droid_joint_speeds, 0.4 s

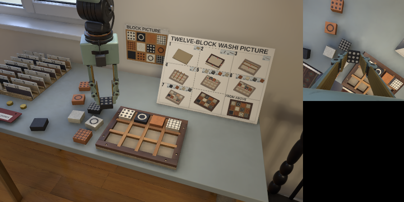R joints -2 45 102 2 32 -26, 820 39 92, 1 2 -100, 45 -89 -1, 49. Torso joints 143. Camera 193 -326 614, 77 22 -60, 30 -96 3

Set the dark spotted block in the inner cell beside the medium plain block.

[0.34, -0.07, 0.18, 0.01, -0.10, 0.21, 0.78, 0.000]
